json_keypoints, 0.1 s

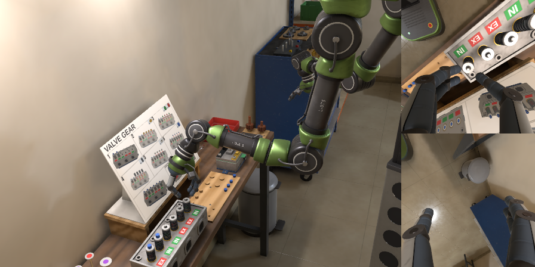R 560 -413 960, 27 -10 -96, 96 -1 27, 126, tips 0 -75 146, 12 74 147, -12 74 147. L 463 469 1002, 0 0 -100, 38 93 0, 27, tips 0 23 145, 12 -21 147, -12 -21 147. Base. Camera -413 1164 1867, 64 -58 -50, -70 -71 -8
{"right": {"points": [527.5, -401.9, 1074.8, 489.3, -412.9, 940.0, 630.0, -414.1, 979.5], "thumb": [0.0, -74.8, 145.6], "index": [11.5, 73.6, 146.7], "middle": [-11.5, 73.6, 146.7]}, "left": {"points": [463.2, 468.4, 1122.1, 471.8, 490.4, 1002.2, 454.2, 446.9, 1002.1], "thumb": [0.0, 22.7, 145.2], "index": [11.5, -21.2, 146.8], "middle": [-11.5, -21.4, 146.7]}, "base": [0.0, 0.0, 0.000]}

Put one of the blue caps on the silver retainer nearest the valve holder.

{"right": {"points": [527.1, -402.3, 1074.4, 488.9, -413.2, 939.7, 629.6, -414.4, 979.1]}, "left": {"points": [463.2, 465.4, 1125.6, 470.7, 484.9, 1005.6, 455.0, 446.3, 1005.6], "thumb": [0.0, 18.7, 145.2], "index": [11.5, -16.2, 146.8], "middle": [-11.5, -16.4, 146.7]}}
